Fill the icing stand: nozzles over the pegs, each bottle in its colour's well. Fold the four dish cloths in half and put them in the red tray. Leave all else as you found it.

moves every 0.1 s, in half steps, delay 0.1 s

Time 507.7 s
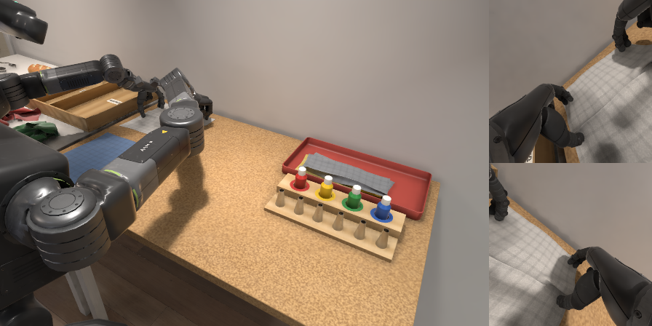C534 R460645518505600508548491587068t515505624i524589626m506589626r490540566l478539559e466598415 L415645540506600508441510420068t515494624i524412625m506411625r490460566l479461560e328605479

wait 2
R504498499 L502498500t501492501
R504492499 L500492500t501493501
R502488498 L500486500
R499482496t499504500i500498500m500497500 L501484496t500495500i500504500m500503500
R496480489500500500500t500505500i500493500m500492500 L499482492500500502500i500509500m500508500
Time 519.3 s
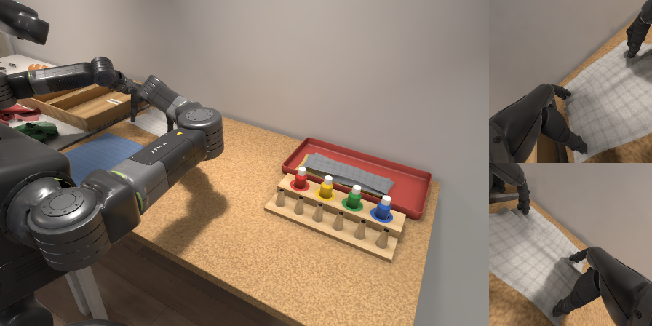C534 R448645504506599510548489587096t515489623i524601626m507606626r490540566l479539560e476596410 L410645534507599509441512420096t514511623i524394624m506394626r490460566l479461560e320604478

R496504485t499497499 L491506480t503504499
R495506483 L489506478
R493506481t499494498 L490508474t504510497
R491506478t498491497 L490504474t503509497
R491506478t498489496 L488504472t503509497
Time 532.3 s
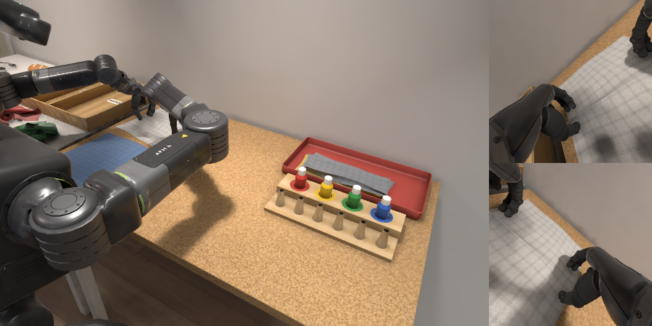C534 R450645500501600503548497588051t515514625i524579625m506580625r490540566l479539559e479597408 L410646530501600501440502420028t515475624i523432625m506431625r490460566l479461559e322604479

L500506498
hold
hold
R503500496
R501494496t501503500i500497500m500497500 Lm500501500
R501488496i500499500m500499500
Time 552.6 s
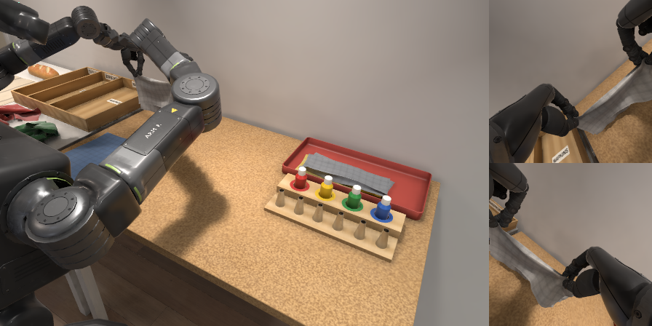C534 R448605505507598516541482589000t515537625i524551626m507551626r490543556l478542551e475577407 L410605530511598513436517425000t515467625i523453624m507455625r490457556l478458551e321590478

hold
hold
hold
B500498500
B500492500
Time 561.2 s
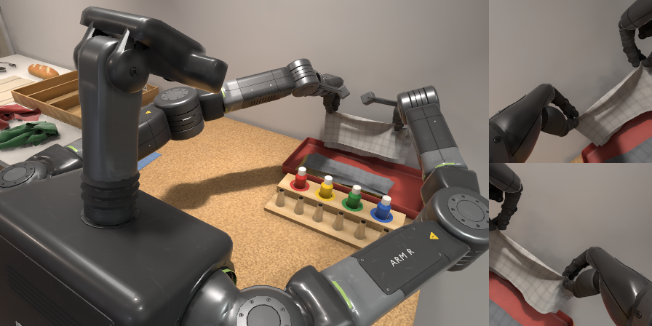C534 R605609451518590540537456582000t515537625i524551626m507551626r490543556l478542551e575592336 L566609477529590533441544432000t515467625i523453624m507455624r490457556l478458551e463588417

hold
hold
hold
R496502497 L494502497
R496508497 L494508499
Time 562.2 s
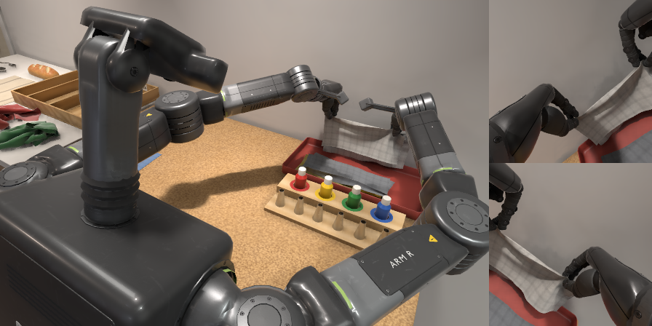C534 R604613451518590539537457582000t515537625i524551626m507551626r490543556l478542551e576593336 L566613477528591532441542431000t515467625i523453624m507455624r490457556l478458551e463590417

R488514484496500501500 L486514486495500503500
R485508479496500501500e508496489 L483510481
R483506479496500501500 L481508481498500502500
R483504479496500501500 L481506479495500503500
R486508477495500503500 L483506479495500503500
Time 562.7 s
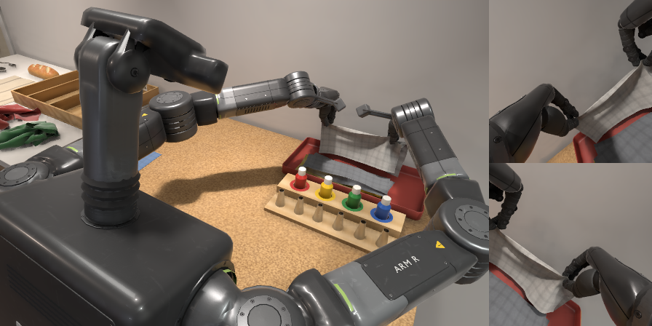C534 R602617447516592535538461584000t515537625i524551626m507551626r490543556l478542551e577594332 L563617472526592530440539430000t515467625i523453624m507455624r490457556l478458551e459591421

R487508478495500503500 L483506479495500503500
R485506479496500501500 L483508479497500504500e488498508
R485504481496500501500 L485506481497500504500
R487504482 L485504483
R490504484 L488504486
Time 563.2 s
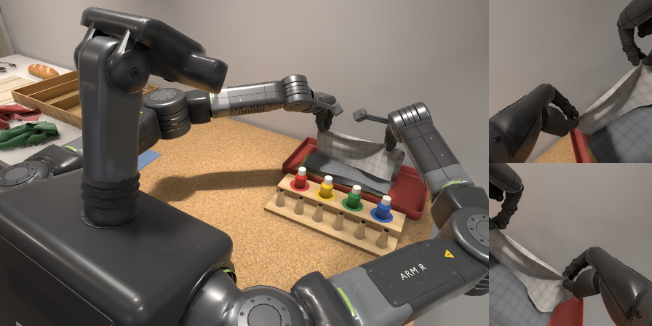C534 R598620442515594532539465585000t515537625i524551626m507551626r490543556l478542551e579594328 L560620467523594527439535429000t515467625i523453624m507455624r490457556l478458551e455591424

R492504487498500500500 L490504488
hold
hold
hold
hold
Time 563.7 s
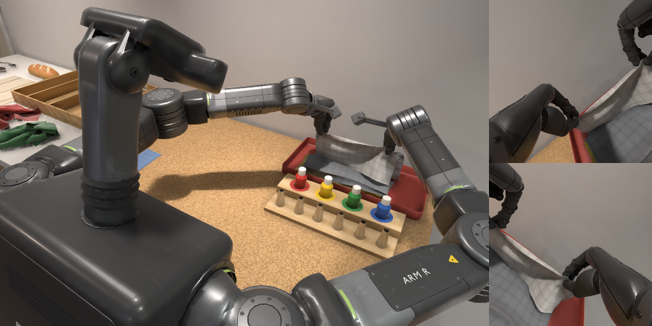C534 R597621440515594531539466585000t515537625i524551626m507551626r490543556l478542551e580595326 L558621465523594526439535429000t515467625i523453624m507455624r490457556l478458551e453592425

L496496499
hold
R500496500 L498496498
R506496501 L503496496
R512496500 L507498493
R516496501 L510498491
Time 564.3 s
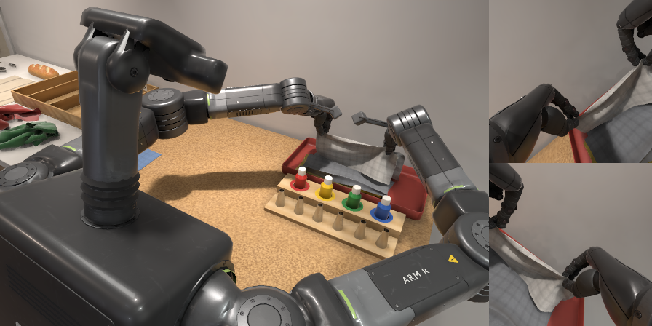C534 R598621440515594531539466586000t515537625i524551626m507551626r490543556l478542551e580595326 L559621465523594526439535429000t515467625i523453624m507455624r490457556l478458551e454592424

R516496499 L512498492
R516496501 L512496492500500500500
R514496500 L510496491
R510496500 L505496493
R506496499 L503496496
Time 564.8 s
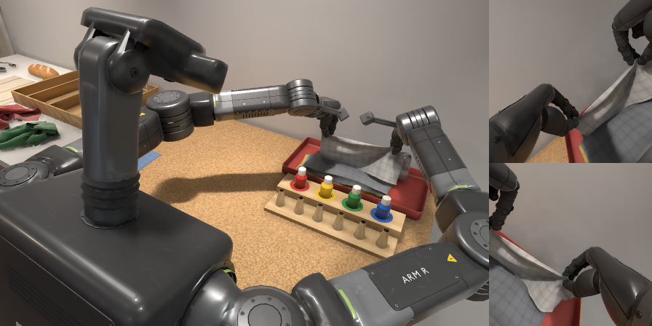C534 R603621440514594531539466586000t515537625i524551626m507551626r490543556l478542551e580595327 L562621463522594526439534429000t515467625i523453624m507455624r490457556l478458551e457592422

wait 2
L496498499
hold
R500498500
R503498507 L497496504
R504498513 L501496506
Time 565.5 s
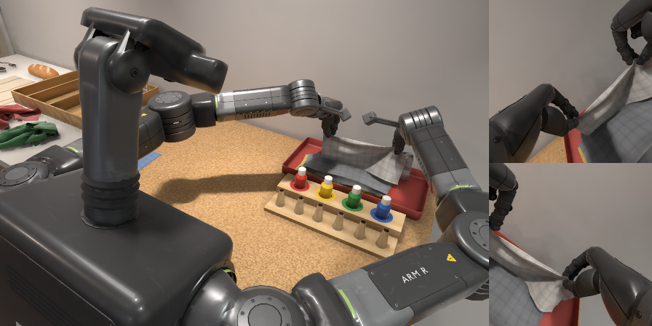C534 R604621441515594531539466586000t515537625i524551626m507551626r490543556l478542551e580595327 L563621463522594526439535429000t515467625i523453624m507455624r490457556l478458551e458592421

R505498517 L502496511
R507500517 L502496511
R508502515 L503496509
R506504513 L503498507
R503506509 L499500504
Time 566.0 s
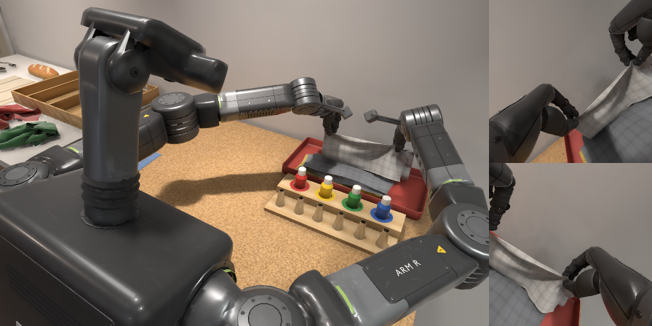C534 R606622445514594531539466586000t515537625i524551626m507551626r490543556l478542551e578596332 L565621465522594526439534429000t515467625i523453624m507455624r490457556l478458551e460592420

R498510502 L496502501
R495510493 L494502497
R492508487 L493502493
R489504482e507498483 L491502490
R486504477 L488502488
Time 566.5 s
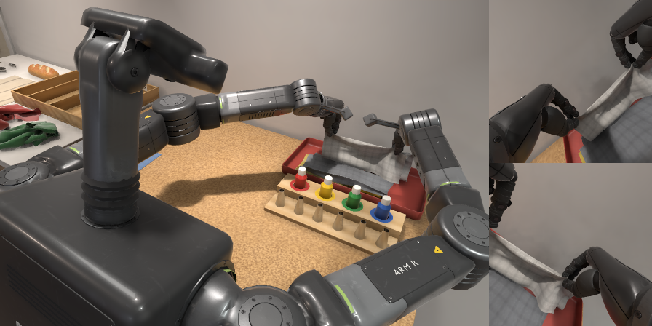C534 R606624445514594531539466586000t515537625i524551626m507551626r490543556l478542551e578597331 L565622465523594526439535429000t515467625i523453624m507455624r490457556l478458551e461592420

R482500473 L486502486
R481502470 L485506483
R481500470 L485508481
R481502470 L485506481
R482502473 L487504484e490498509
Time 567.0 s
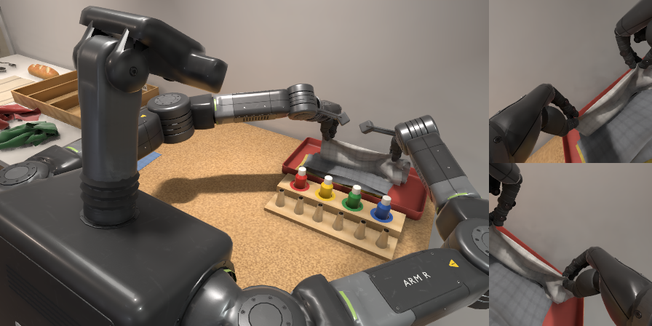C534 R602626439515594531539465585000t515537625i524551626m507551626r490543556l478542551e581597324 L562623462522594526439535429000t515467625i523453624m507455624r490457556l478458551e457593422

R484504477 L488504486
R487504484 L489504490
R492500488 L493500493
hold
R496498497
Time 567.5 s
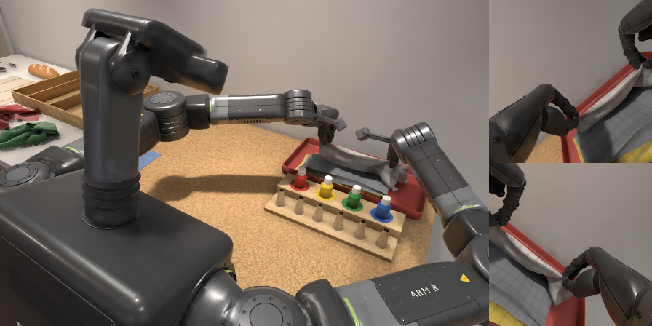C534 R599627434515594531539466585000t515537625i524551626m507551626r490543556l478542551e583598319 L560625458523594526439535429000t515467625i523453624m507455624r490457556l478458551e454593424

hold
hold
R495500495498500500500 L495502495498500502500
R493504491498500502500 L491506492
R490508488495500503500 L490510488495500503500
R488510486493500503500 L488512488493500505500
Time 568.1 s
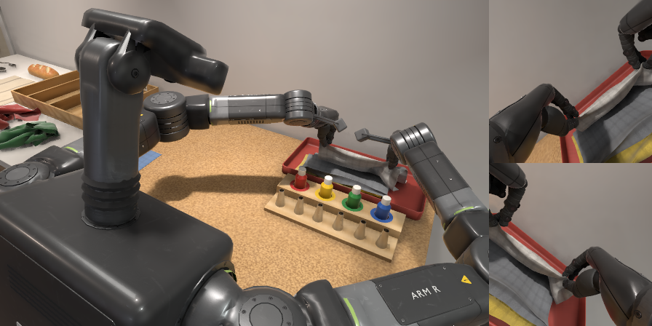C534 R599628433514594530539467586000t515537625i524551626m507551626r490543556l478542551e583599318 L560626457522594525439533428000t515467625i523453624m507455624r490457556l478458551e454594424

R488512484489500504500e500492502 L488514486493502507500
R488514484489500504500 L487514484491502507500
R488512484487500504500 L487514484490500509500
R487512482487500506500 L487516484490500509500
R487512482487500506500 L488516484490500509500
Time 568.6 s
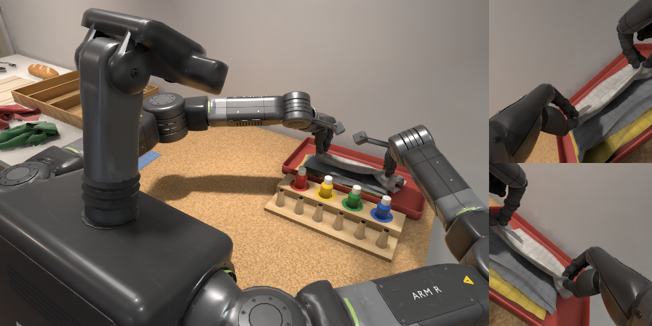C534 R596632429511597522540475588000t515537625i524551626m507551626r490543556l478542551e583598317 L557630454516597518437525426000t515467625i523453624m507455624r490457556l478458551e454595425

R487514482487500506500 L487516484488500510500
R487514484489500504500 L487516484490500509500
R487512484489500504500 L487516484491500507500
R487512482491500505500 L487514484493500507500
R488510484493500503500 L488512486495500505500
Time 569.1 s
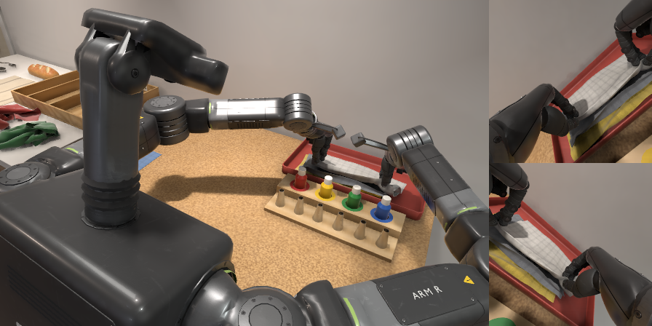C534 R593636424506599512541487590000t515537625i524551626m507551626r490543556l478542551e583598317 L555635449509599510435513425000t515467625i523453624m507455624r490457556l478458551e454596425

R488508484496500501500 L490512486495500503500
R490506486 L490510488
R490504488498500500500 L489506490
R491502490 L491504490
R495498493 L493502493
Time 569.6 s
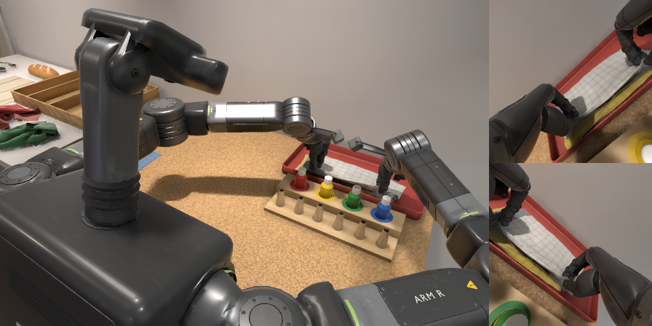C534 R591639420504600508541491591000t515537625i524551626m507551626r490543556l478542551e584598315 L552639446506600506435509424000t515467625i523453624m507455625r490457556l478458551e453597425

hold
hold
hold
R500500502 L499500504
R499502504 L499502504
R499504504t501514495i498495498m499495496r500499502l500499501 L499502504t501485495i500503499m499501498r500501502l500501501
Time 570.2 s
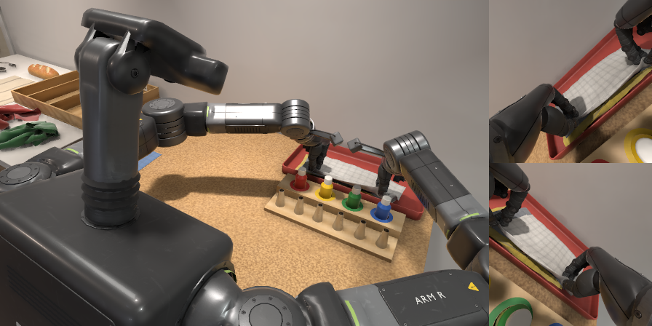C534 R590639420504600508541491591000t515537625i524551626m507551626r490543556l478542551e584598315 L552639445506600506435509424000t515467625i523453624m507455624r490457556l478458551e453598425

Rt500508498i499499499m499500498r500499504l501498506 L500500502t501489497i501495501m500496499r500501504l501501503
R498498498t500497499i500512501m499509499r500497507l501498505 L498500500t500499499i501488501m500487501r500504507l501502507e505494497
R497496495t500493500i500511500m499511500r500498507l500499503 L495498495t500503499i501485500m500484501r500502507l500501504
R493496493t500491500i500510499m500510500l500500502 L493494493t499506500i500486499m499486501r500501505
R491494492t500496500i500503499m500504500 L491494490t500504501i500493500m499495501r500500502l500500502
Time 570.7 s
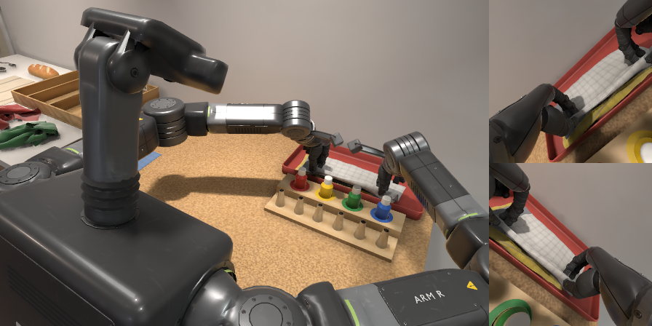C534 R591640420504600508541491591009t515535624i524560626m506559625r490540563l479539556e584598315 L552640446506600507435509424007t515465624i524444625m507442625r490460563l479461557e453597425

R491490490r500500502l500500502 L491490490i500499500m499500500r500500502
R491486490t500501500i500499500m500499500l500500502 L491488490
R491484490 L491484490t500499500i500501500l501500501
R491482490t500497500i500502500m500502500 L491482490t500502499i500498500m500498500
R491476490l501500501 L493476491m500497500l500500501
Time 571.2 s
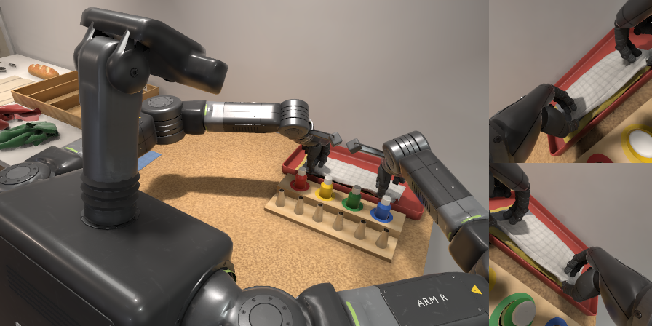C534 R589638418504600508541491591016t515531624i524563625m506563625r490540566l478539559e584598313 L551638444506600507435509424017t515469625i524437625m506437625r490460566l479461559e452596426

R493472493t500496500i500503500m500503500 L493472493t500502500m500498500
R494464497t500496500i500504500m500504500 L495464495t500504500i500496500m500496500
R496456499e497478504 L496458497
R498450502t500496500i500505500m500505500 L500450502t500506500i500494500m500495500
R501446504i500503500m500503500 L499448504t500503500i500498500m500498500
